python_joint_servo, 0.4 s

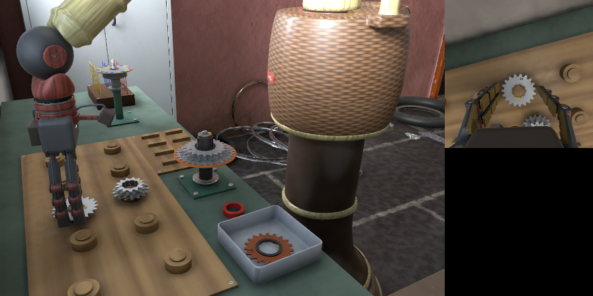R joints -32 77 13 35 0 54 28, 715 431 30, 0 0 -100, 7 -100 0, 91. Torso joints 393. Camera 554 1088 421, -17 -90 -41, -98 18 0
arm.servo_j([-0.562, 1.350, 0.234, 0.610, -0.002, 0.940, 0.493])
arm.gripper.move(0.091)
torso.move(0.393)

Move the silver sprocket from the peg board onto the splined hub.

arm.servo_j([-0.563, 1.355, 0.231, 0.606, -0.002, 0.944, 0.494])
arm.gripper.move(0.068)
